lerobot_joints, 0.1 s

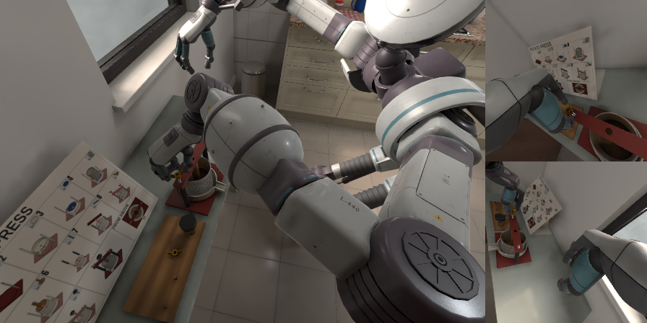R joints 143 49 -85 108 88 -71 32, 743 -107 325, 0 1 -100, 86 51 0, 41, tips 21 27 153, 30 89 154, 6 89 154. L joints -35 126 78 113 65 -89 93, 770 264 204, 1 -2 -100, -83 -56 0, 20, tips 21 -29 153, 23 -84 155, 9 -56 79. Torso joints 286. Base. Camera 587 640 715, -1 -64 -77, -100 -2 2
{"right_j1.pos": 143.0, "right_j2.pos": 48.8, "right_j3.pos": -85.0, "right_j4.pos": 108.5, "right_j5.pos": 87.5, "right_j6.pos": -71.1, "right_j7.pos": 32.4, "right_grip.pos": 35, "right_thumb_x.pos": 20.9, "right_thumb_y.pos": 27.0, "right_thumb_z.pos": 152.9, "right_index_x.pos": 29.9, "right_index_y.pos": 88.6, "right_index_z.pos": 154.1, "right_middle_x.pos": 5.7, "right_middle_y.pos": 88.8, "right_middle_z.pos": 153.9, "left_j1.pos": -35.0, "left_j2.pos": 126.4, "left_j3.pos": 77.9, "left_j4.pos": 112.7, "left_j5.pos": 64.9, "left_j6.pos": -89.4, "left_j7.pos": 92.9, "left_grip.pos": 17, "left_thumb_x.pos": 21.3, "left_thumb_y.pos": -29.2, "left_thumb_z.pos": 152.8, "left_index_x.pos": 22.7, "left_index_y.pos": -83.7, "left_index_z.pos": 154.5, "left_middle_x.pos": 8.8, "left_middle_y.pos": -56.0, "left_middle_z.pos": 78.5, "t1.pos": 286.0, "forward.pos": 0.0, "left.pos": 0.0, "turn_left.pos": 0.0}

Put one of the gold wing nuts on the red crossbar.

{"right_j1.pos": 143.0, "right_j2.pos": 48.8, "right_j3.pos": -85.0, "right_j4.pos": 108.5, "right_j5.pos": 87.5, "right_j6.pos": -71.1, "right_j7.pos": 32.4, "right_grip.pos": 35, "right_thumb_x.pos": 21.1, "right_thumb_y.pos": 26.9, "right_thumb_z.pos": 152.9, "right_index_x.pos": 29.9, "right_index_y.pos": 88.7, "right_index_z.pos": 154.1, "right_middle_x.pos": 5.7, "right_middle_y.pos": 88.8, "right_middle_z.pos": 153.9, "left_j1.pos": -35.3, "left_j2.pos": 126.4, "left_j3.pos": 77.6, "left_j4.pos": 112.8, "left_j5.pos": 64.6, "left_j6.pos": -89.1, "left_j7.pos": 93.2, "left_grip.pos": 4, "left_thumb_x.pos": 22.6, "left_thumb_y.pos": -47.2, "left_thumb_z.pos": 148.8, "left_index_x.pos": 25.0, "left_index_y.pos": -66.7, "left_index_z.pos": 149.8, "left_middle_x.pos": 8.8, "left_middle_y.pos": -56.0, "left_middle_z.pos": 78.5, "t1.pos": 286.0, "forward.pos": 0.0, "left.pos": -0.1, "turn_left.pos": 0.0}
